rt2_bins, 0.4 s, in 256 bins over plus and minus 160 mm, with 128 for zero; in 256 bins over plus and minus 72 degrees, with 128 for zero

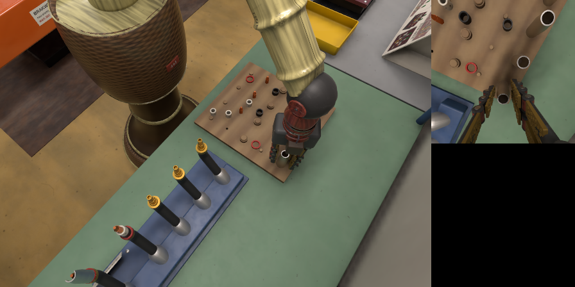R 675 -111 41, 0 0 -100, 90 44 0, 35. Camera 719 -423 711, -29 33 -90, 82 58 -5

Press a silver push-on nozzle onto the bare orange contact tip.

0 128 128 128 128 128 128 232
